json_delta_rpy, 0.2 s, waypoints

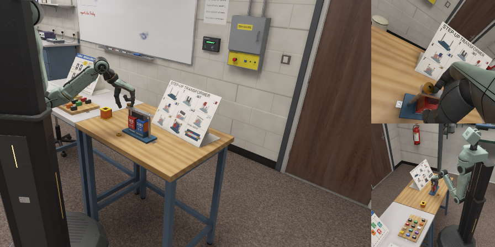R 246 -376 1057, 0 0 -100, 50 -87 0, 26, tips 20 27 149, 18 93 151, 8 52 90, -14 48 79. Base. Camera -1127 -688 1569, 92 -2 -40, 1 -100 7

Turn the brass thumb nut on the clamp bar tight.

{"arm": {"position": {"x": 1.7, "y": 14.5, "z": 0.0}, "rotation": {"roll": 0.1, "pitch": 0.2, "yaw": 0.1}, "grip": 0.17, "thumb": {"thumb_x": -0.2, "thumb_y": -0.6, "thumb_z": 0.0}, "index": {"index_x": 1.0, "index_y": -13.1, "index_z": -2.1}, "middle": {"middle_x": 0.0, "middle_y": 0.1, "middle_z": -0.5}, "ring": {"ring_x": 0.0, "ring_y": 0.0, "ring_z": 0.1}}, "base": {"forward": -0.1, "left": 0.0, "turn_left": 0.0}}
